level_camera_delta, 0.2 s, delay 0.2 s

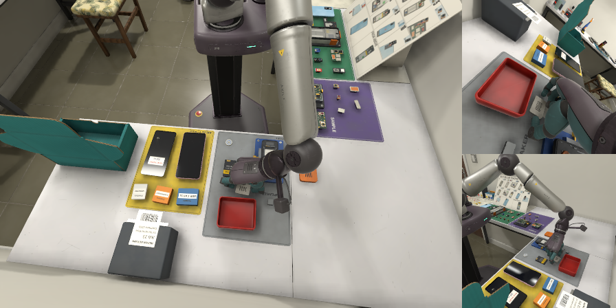R 25 609 198, -1 100 -6, -98 0 18, 30, tips 16 16 107, 16 78 108, 6 44 69, -10 41 60, -22 40 55. Base. Camera 609, -1 89 46, 100 1 0

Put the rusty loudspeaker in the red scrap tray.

R501484500500500500501t500499500i500500500m500500506r500499505l500500503
